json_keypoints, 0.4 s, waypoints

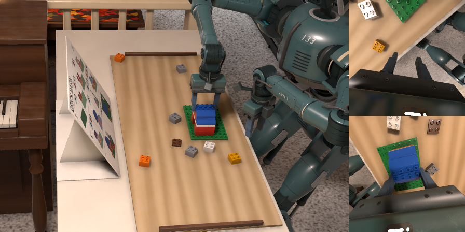R 440 1 94, 1 0 -100, 96 -28 1, 63. L 332 157 87, -1 0 -100, -94 -35 1, 48. Base. Camera 1249 1351 1189, -37 -72 -59, -91 40 9
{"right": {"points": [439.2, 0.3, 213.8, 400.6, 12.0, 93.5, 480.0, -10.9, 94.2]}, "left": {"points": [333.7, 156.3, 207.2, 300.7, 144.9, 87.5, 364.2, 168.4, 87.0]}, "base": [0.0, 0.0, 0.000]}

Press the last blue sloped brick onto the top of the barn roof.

{"right": {"points": [440.3, -1.1, 197.4, 406.2, 9.1, 77.1, 476.3, -10.7, 77.6]}, "left": {"points": [334.2, 156.3, 206.9, 301.0, 144.7, 87.3, 364.4, 168.3, 86.6]}}
